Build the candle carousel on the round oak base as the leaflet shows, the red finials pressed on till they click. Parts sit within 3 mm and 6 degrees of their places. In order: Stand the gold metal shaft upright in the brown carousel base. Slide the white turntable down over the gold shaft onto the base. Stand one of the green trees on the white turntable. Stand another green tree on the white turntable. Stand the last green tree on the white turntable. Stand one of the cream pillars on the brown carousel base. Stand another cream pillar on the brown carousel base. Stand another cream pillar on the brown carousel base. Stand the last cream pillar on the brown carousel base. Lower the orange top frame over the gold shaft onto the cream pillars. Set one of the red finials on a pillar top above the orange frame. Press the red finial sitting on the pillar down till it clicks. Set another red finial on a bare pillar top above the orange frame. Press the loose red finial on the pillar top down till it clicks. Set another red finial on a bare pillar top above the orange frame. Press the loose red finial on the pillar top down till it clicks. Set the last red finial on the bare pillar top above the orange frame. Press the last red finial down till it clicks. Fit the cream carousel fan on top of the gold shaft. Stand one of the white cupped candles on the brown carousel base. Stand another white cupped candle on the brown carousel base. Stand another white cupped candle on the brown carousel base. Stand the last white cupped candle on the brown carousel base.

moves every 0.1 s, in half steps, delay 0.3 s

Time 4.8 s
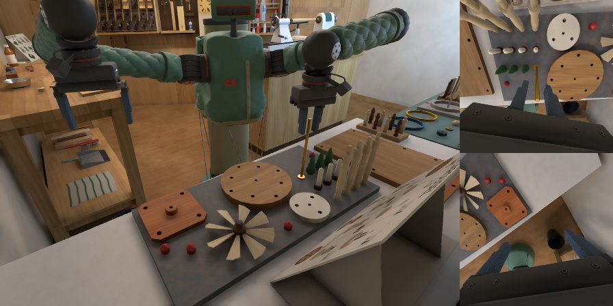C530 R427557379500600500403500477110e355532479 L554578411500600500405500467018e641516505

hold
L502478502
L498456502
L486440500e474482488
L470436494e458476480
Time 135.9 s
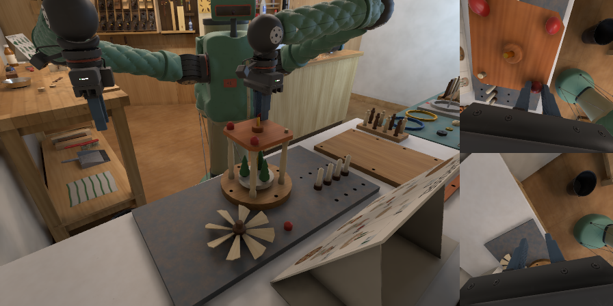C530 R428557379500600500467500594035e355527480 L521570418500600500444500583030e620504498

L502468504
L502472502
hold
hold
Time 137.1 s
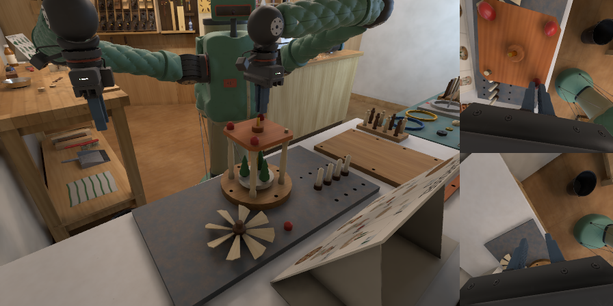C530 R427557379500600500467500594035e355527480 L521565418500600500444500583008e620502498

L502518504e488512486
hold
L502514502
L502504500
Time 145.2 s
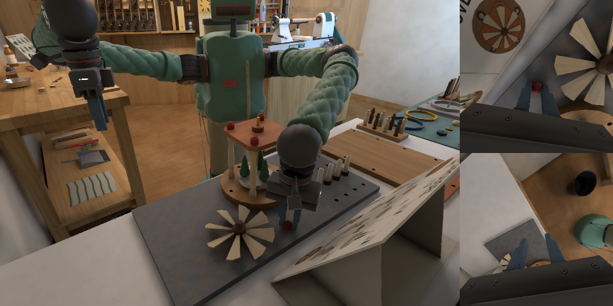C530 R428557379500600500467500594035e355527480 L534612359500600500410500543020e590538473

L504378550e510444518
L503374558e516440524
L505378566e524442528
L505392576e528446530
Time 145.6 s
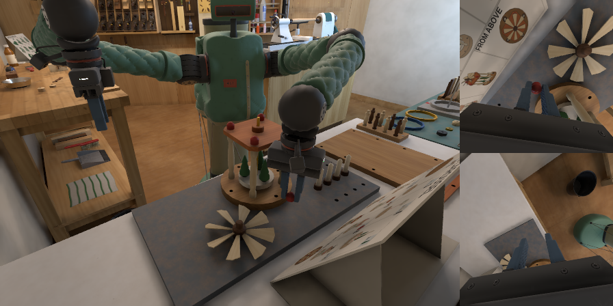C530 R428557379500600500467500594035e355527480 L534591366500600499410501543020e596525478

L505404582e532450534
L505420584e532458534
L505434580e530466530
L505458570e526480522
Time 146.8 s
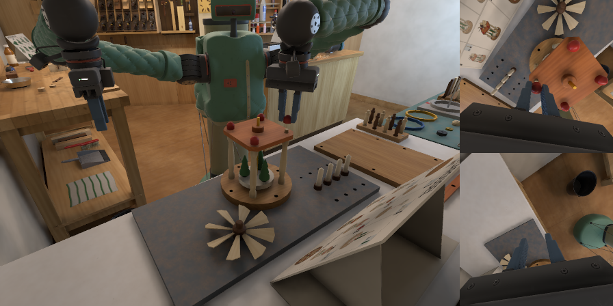C530 R428558378500600500467500594035e355527480 L535564396500600500410500543020e616503496

hold
hold
hold
L502510502
L502520502
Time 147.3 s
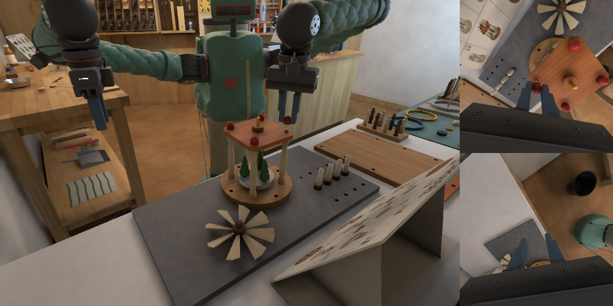C530 R428557379500600500467500594035e355527480 L535564397500600500410500543020e616503496

L502520504
L502512504
L500508504
L500506502
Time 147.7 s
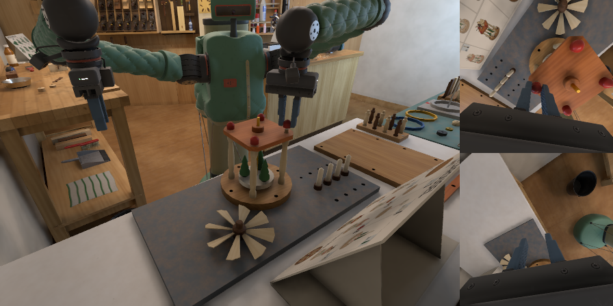C530 R428557379500600500467500594035e355527480 L535567397500600500410500543020e616504495

hold
hold
hold
L502500504
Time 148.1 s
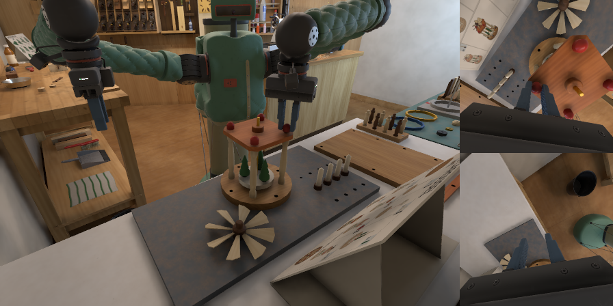C530 R427557379500600500467500594035e355527480 L535569397500600500410500543020e617505495

L502502504500500500510
L502502504500500500506
hold
hold
L502494502
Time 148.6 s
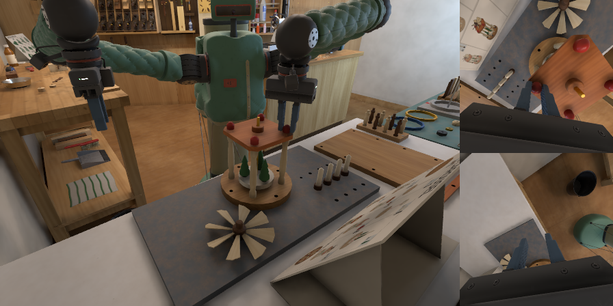C530 R428557379500600500467500594035e355527480 L535570397500600500410500543030e617506495

L502480502e484504490
L502466504e482496494
L500470504e484500492
Le486510488
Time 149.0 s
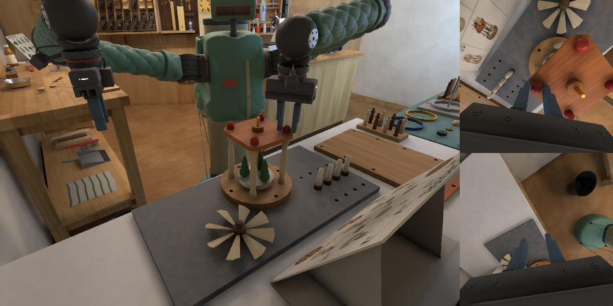C530 R428557379500600500467500594035e355527480 L536569397500600500410500543026e617505495

hold
L504498502
L502496502500500502483
L502496504
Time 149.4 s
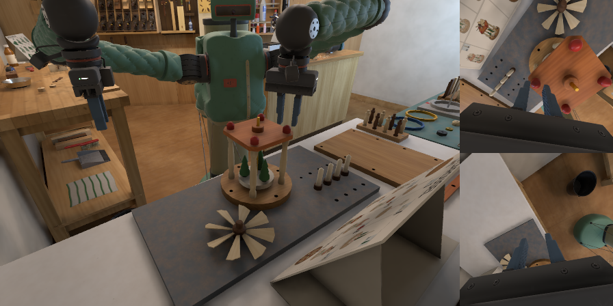C530 R427557379500600500467500594035e355527480 L535565397500600500410500543026e616503496

L502496504500500500500
hold
L500498502
L502508502
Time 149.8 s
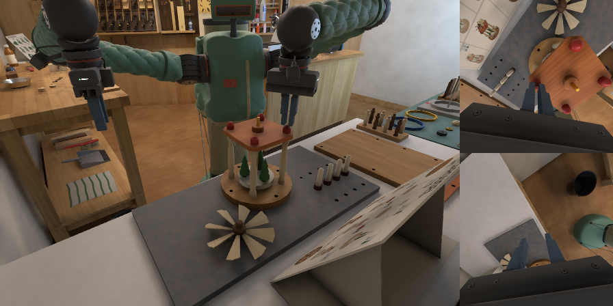C530 R428557379500600500467500594035e355527480 L536565397500600500410500543008e616504496

L502516502
L502516504
L502518504
L502518502
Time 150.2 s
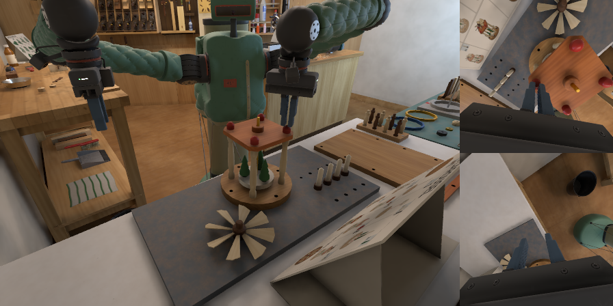C530 R427557379500600500467500594035e355527480 L535566397500600500410500543008e616504496

hold
L500506502
L502496502500500500520
L502494504
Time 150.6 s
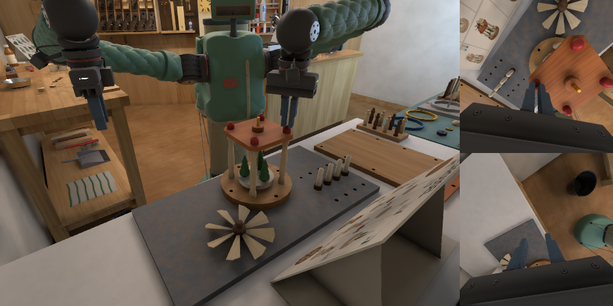C530 R427557379500600500467500594035e355527480 L535566397500600500410500543008e617505495

Le486504490
L500492506
L500496504
L502512502
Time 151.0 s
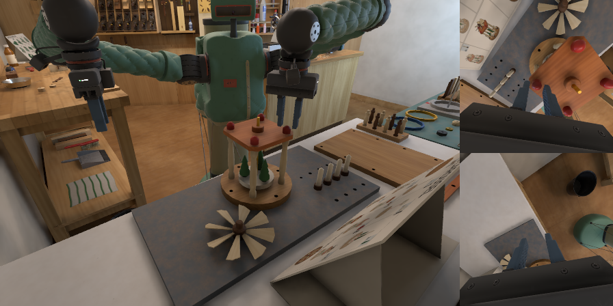C530 R428558378500600500467500594035e355527480 L536566397500600500410500543028e617504496

L502524502
L502520502
hold
hold
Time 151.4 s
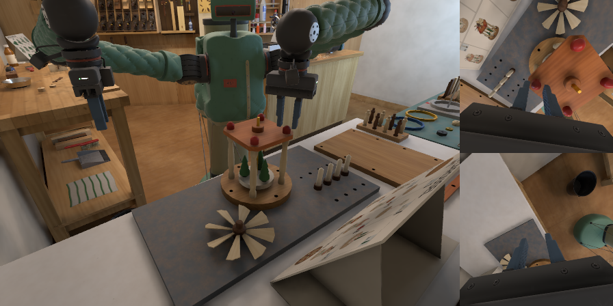C530 R427557379500600500467500594035e355527480 L535569397500600500410500543028e617505495

L500496504500500500473
hold
L502498502
hold
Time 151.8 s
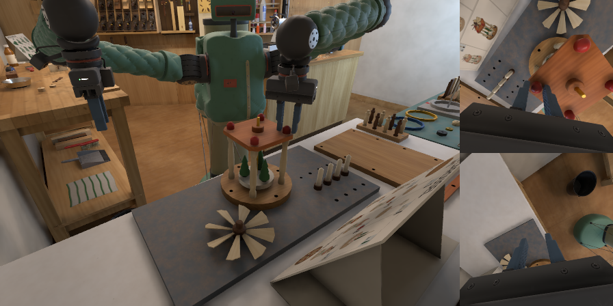C530 R427557379500600500467500594035e355527480 L535570397500600500410500543028e617505495

hold
L502494504
L502490504
hold
L500492502
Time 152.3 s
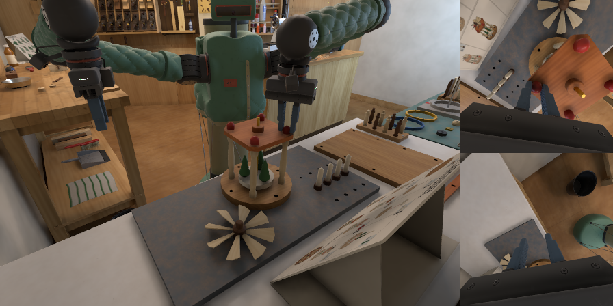C530 R428557379500600500467500594035e355527480 L535570397500600500410500543020e617505495

hold
hold
hold
L502500504
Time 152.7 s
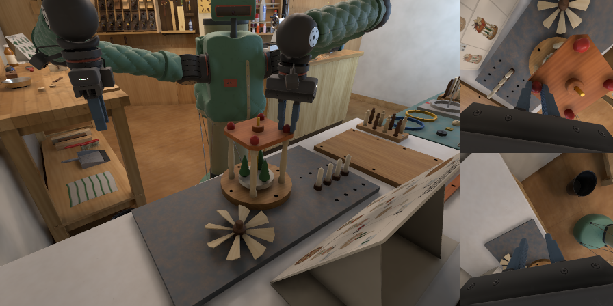C530 R427557379500600500467500594035e355527480 L535569397500600500410500543020e617505495

L502504504500500500515
hold
L502498502
hold
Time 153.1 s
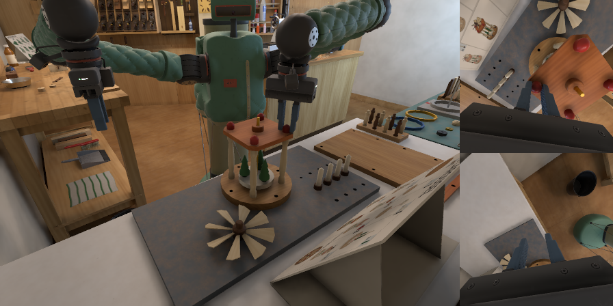C530 R428557379500600500467500594035e355527480 L535570397500600500410500543026e617505495

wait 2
R518504496500502500500 L512480506e492502494
R538514490500504500500 L526464512e502494504
R566526481500506500500 L554456521e526492518
R588536475500508500500 L580462531e548498528
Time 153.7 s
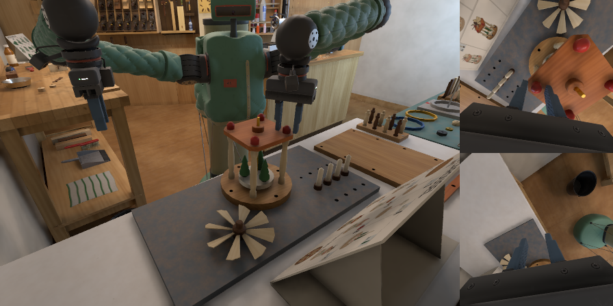C530 R428557379500600500467500594035e356527480 L536570397500600500410500543035e617505496

R610546467498510500500 L610468539e568502541
R618554465498512500500 L626478545e580508551
R622556463500512500500 L634484549e585514555
R622556463500512500500 L637484551e583516559
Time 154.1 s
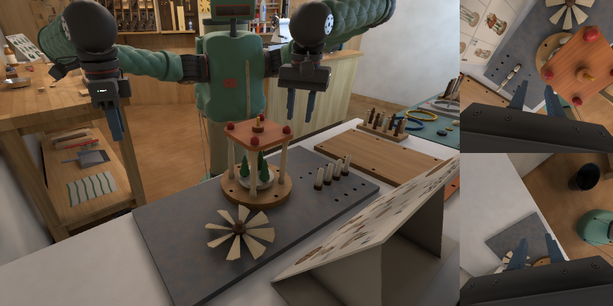C530 R442564373500600500471500596035e367526471 L548562401500600500410500543035e629502504

R622554463498512500500 L635488551e579520559
R618552465498512498500 L631488549e571522557
R624556463498512498500 L625488547e565522557
R618556465500512500497 L608492541e550522545
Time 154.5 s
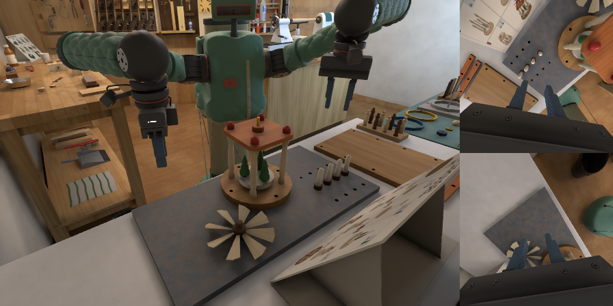C530 R468577365499600500480499598035e385528459 L576559411500600500410500543035e648503520

R608550467500510500500 L580492531e534518530
R594546471498508498500 L556492521e520514516
R564542479498506498500 L530494514
R530534492 L516494508
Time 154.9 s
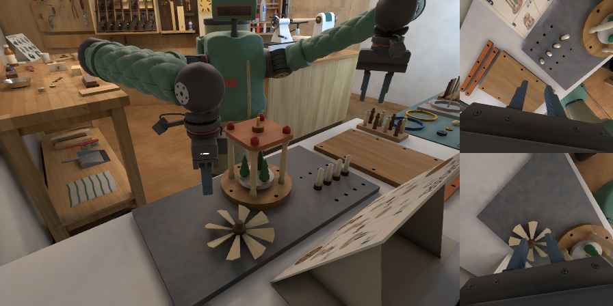C530 R493589357499600501489499599032e407532449 L601558420500600500410500543035e661506533

R508524498
R500514500 L498496504
R498504502
hold
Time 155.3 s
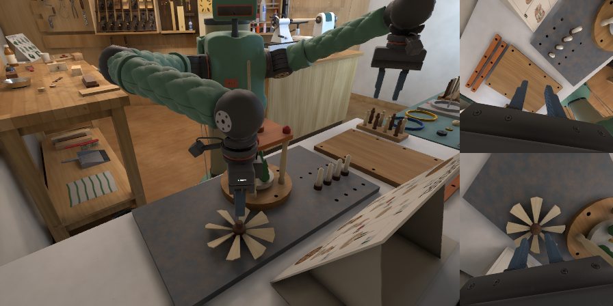C530 R505598353500600500492500600032e416536445 L608557422500600500410500543035e664507536

hold
hold
hold
L498496502
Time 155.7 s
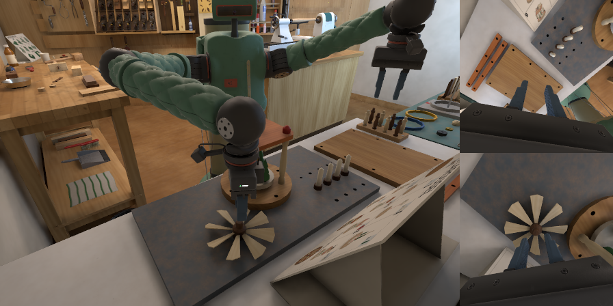C530 R505599353500600500492500600032e416537445 L608557422500600500410500543035e664507537

hold
R494496502 L496496502
L494496500
R494498500
hold
R498498502
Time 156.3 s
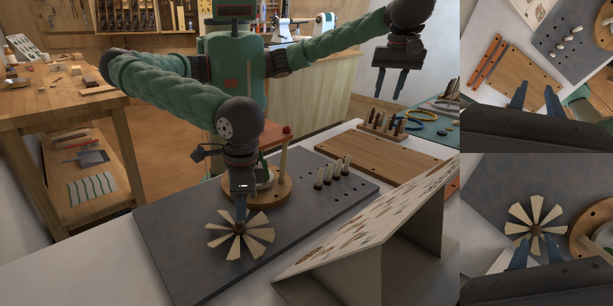C530 R504599353500600500492500600032e416537445 L607557422500600500410500543035e664507536

hold
R498506502
R496524502
R496536502500502502500 L498496502
R498540500
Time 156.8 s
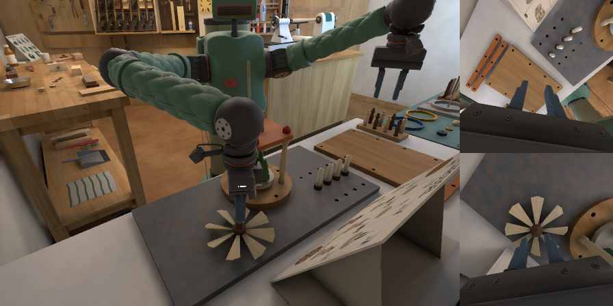C530 R504600353500600500492500600032e416537445 L607557422500600500410500543035e664507536

R500530500
R498518502
R498506504
hold
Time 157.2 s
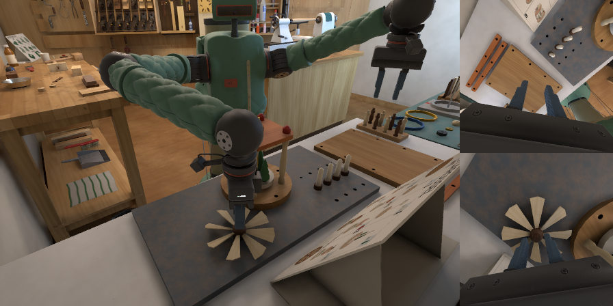C530 R504607353499600500493500600032e416541444 L607557422500600500410500543035e664507536

hold
R498498502500500498468
hold
hold
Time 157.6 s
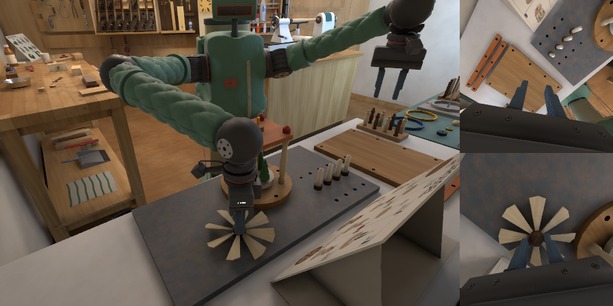C530 R504609353499600500493500600032e416541444 L607557422500600500410500543035e664507536

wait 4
R498494502
R498476502
R498454502e524486498
R498420504
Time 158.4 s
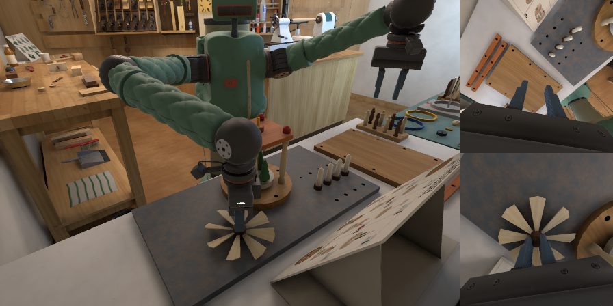C530 R504609353500600500493500600016e415541444 L607557422500600500410500543035e664507536

R498392504
R500368504
R500356506
R500354508
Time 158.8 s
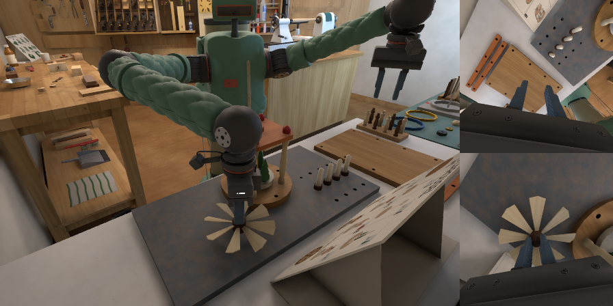C530 R504598353500600500493500600016e416534446 L607557422500600500410500543035e664507536

R502358518e538446510
R510380548
R519402580
R527432610
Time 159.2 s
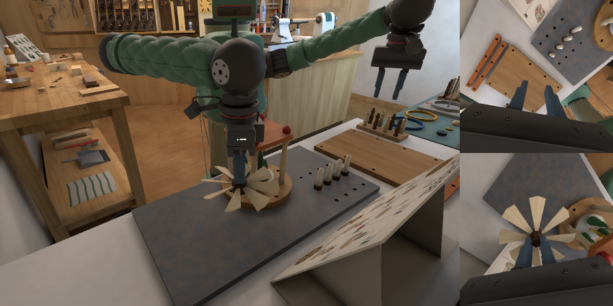C530 R504569354500600500493500600016e418522449 L607557422500600500410500543035e664507536

R531450626
R533464634e474474518
R531470628e480474516
R529478610
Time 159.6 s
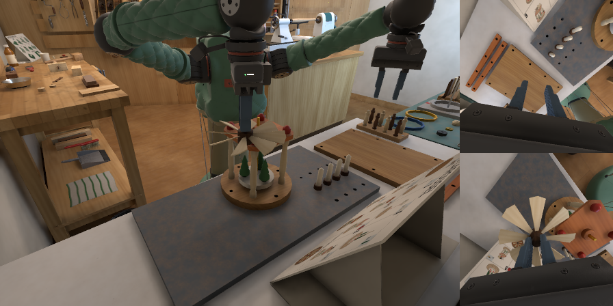C530 R509551372500600499493501600016e411512455 L607557422500600500410500543035e664507536

R523492584
R510514550
R504530524
R500530506
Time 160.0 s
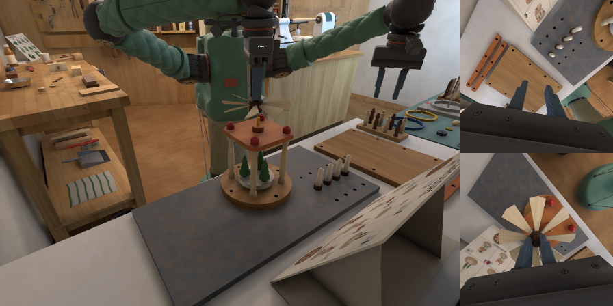C530 R515545396500600499493501600016e406506459 L607557422500600500410500543035e664507536

R498518502
hold
R498498504
hold
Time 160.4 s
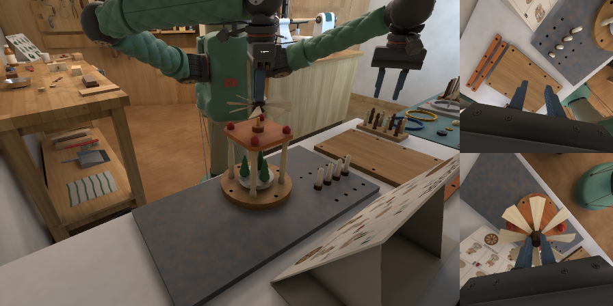C530 R517551400500600500493500600016e404509458 L607557422500600500410500543035e664507536

hold
hold
hold
R498502502
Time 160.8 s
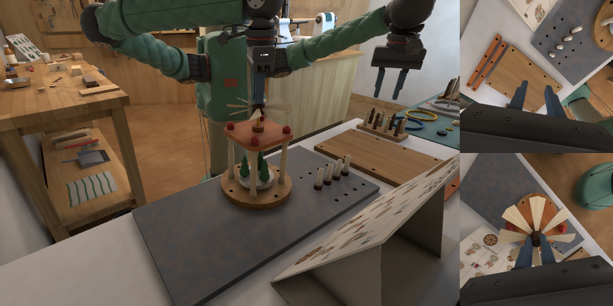C530 R517551400500600500493500600016e404509458 L607557422500600500410500543035e664507536

R498508502
R498510502
R496508500
R496506500
R498504502
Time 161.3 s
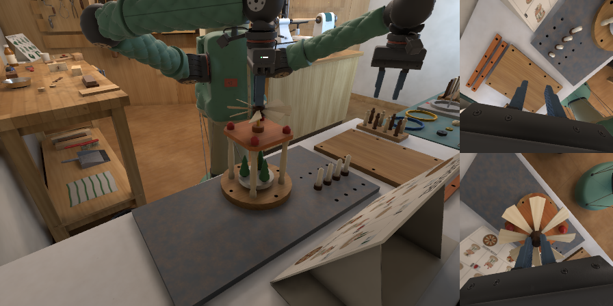C530 R517553400500600500493500600016e404510458 L607557422500600500410500543035e664507536

R498504502
R498504502
hold
hold
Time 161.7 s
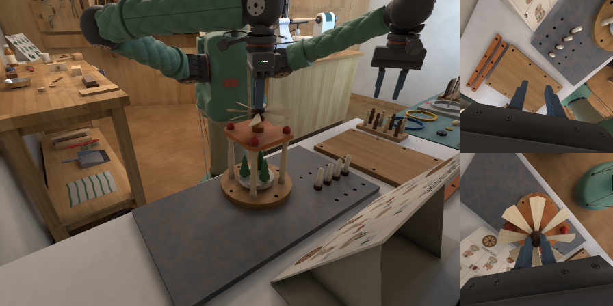C530 R517555400500600500493500600016e404510458 L607557422500600500410500543035e664507536

hold
R498504502
R498512502
R498516502
R498512502500500500516
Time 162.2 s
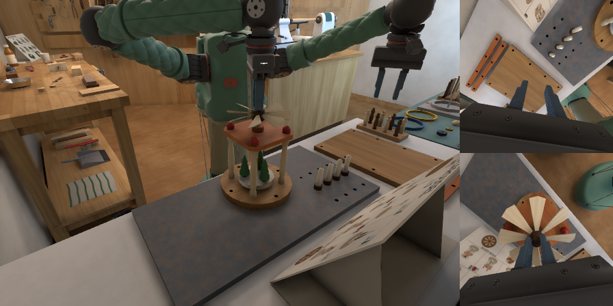C530 R517555400500600500493500600016e404511457 L607557422500600500410500543035e664507536

R498506502
hold
hold
hold
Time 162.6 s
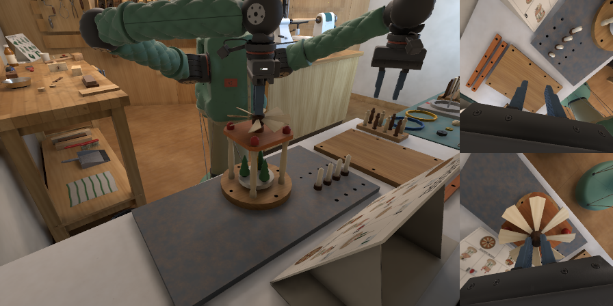C530 R517559400500600500493500600016e403512457 L607557422500600500410500543035e664507536

hold
R506484506500506496500e514498498
R518470512500512490500
R546464522498522482500
R570470529498530476500
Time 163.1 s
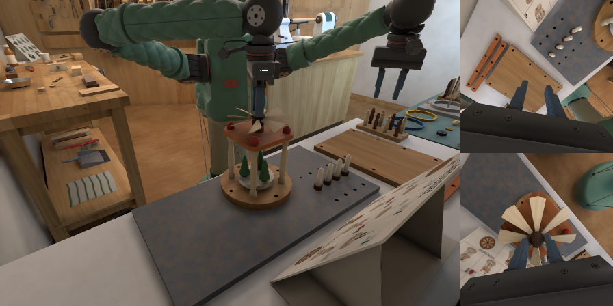C530 R517559400500600500493500600032e403512457 L607557422500600500410500543035e664507536

R590486537498534472500e528504488
R600502541496538468500e528506488
R600526539492540466500e526510488
R594544535490540466500e524516486
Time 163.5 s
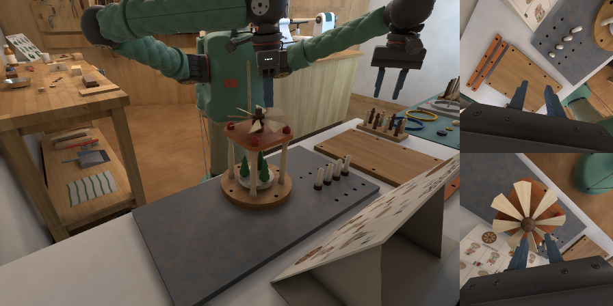C530 R528553404514599498511501599032e406510457 L607557422500600500410500543035e664507536

R586562531488540468500e524516486
R576572527486540468500
R568580523484540470500
R562586519482540472500
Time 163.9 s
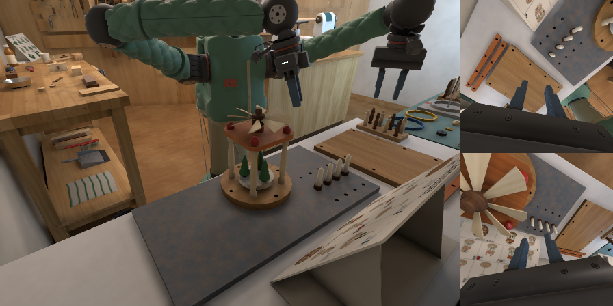C530 R549560412533593485539501592032e410510456 L607557422500600500410500543035e664507536

R554590515478540474500
R550594516476540474500
R542584514478534478500
R538576510480530482500e572550467
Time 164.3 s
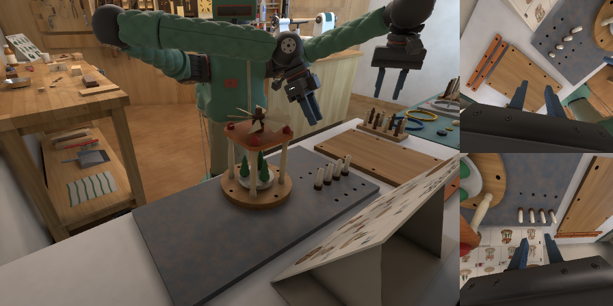C530 R564577416543582463564500577032e418510454 L607557422500600500410500543035e663507536

R528556500486522488500
R520538494492512494500
R510522490
R506512492
